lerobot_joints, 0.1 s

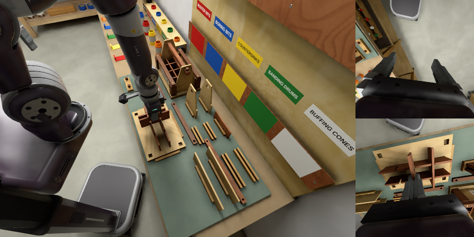R joints 47 6 58 108 -1 7 13, 227 -369 126, 0 0 -100, 86 51 0, 5. L joints -3 9 12 119 0 39 3, 375 173 300, 0 0 -100, 0 100 0, 94. Torso joints 816. Base. Camera -134 -513 679, 55 7 -83, 13 -99 0
{"right_j1.pos": 47.1, "right_j2.pos": 6.4, "right_j3.pos": 58.3, "right_j4.pos": 108.1, "right_j5.pos": -0.8, "right_j6.pos": 6.9, "right_j7.pos": 13.4, "right_grip.pos": 5, "left_j1.pos": -2.7, "left_j2.pos": 9.2, "left_j3.pos": 12.4, "left_j4.pos": 119.0, "left_j5.pos": 0.0, "left_j6.pos": 39.4, "left_j7.pos": 2.7, "left_grip.pos": 100, "t1.pos": 816.5, "forward.pos": 0.0, "left.pos": 0.0, "turn_left.pos": 0.0}

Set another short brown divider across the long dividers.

{"right_j1.pos": 47.0, "right_j2.pos": 9.2, "right_j3.pos": 61.2, "right_j4.pos": 104.6, "right_j5.pos": -1.4, "right_j6.pos": 4.8, "right_j7.pos": 14.0, "right_grip.pos": 0, "left_j1.pos": -2.8, "left_j2.pos": 9.9, "left_j3.pos": 11.5, "left_j4.pos": 119.5, "left_j5.pos": 0.0, "left_j6.pos": 39.1, "left_j7.pos": 2.8, "left_grip.pos": 100, "t1.pos": 817.7, "forward.pos": 0.1, "left.pos": -0.1, "turn_left.pos": 0.0}
